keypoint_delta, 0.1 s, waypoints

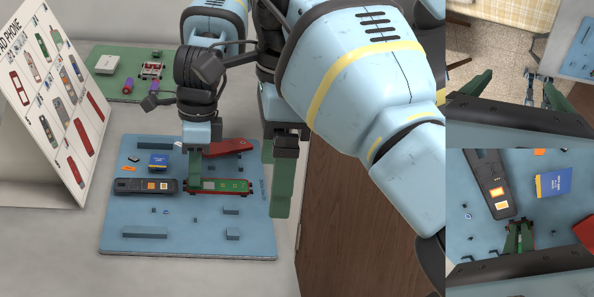R -10 639 1162, 1 100 1, -3 0 100, 8. L 82 391 718, 0 100 0, -2 0 100, 110. Base. Camera 1467, 3 45 89, 100 -6 0

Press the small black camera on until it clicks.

R501500500498500495498500504 L501500500 B500500500
